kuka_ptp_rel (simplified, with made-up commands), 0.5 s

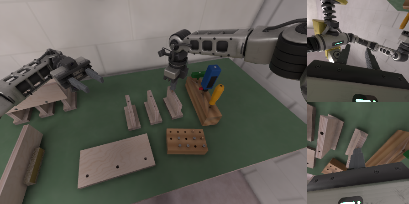R joints 90 14 -109 61 -81 73 -9, 548 -86 126, 1 0 -100, 82 -57 1, 0. L joints 54 41 -54 63 -29 111 87, 408 185 272, -58 -82 0, 82 -58 0, 42. Torso joints 466. Base. Head 0 50. Camera 114 1 535, 65 0 -76, 1 -100 0

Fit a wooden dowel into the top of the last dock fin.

R: PTP_REL {A1 -1.74, A2 -0.75, A3 -0.32, A4 -1.86, A5 -0.47, A6 -1.14, A7 -0.85}
R: GRIP(0.1)
L: PTP_REL {A1 0.19, A2 -0.25, A3 -0.05, A4 -0.48, A5 -0.04, A6 0.19, A7 0.04}
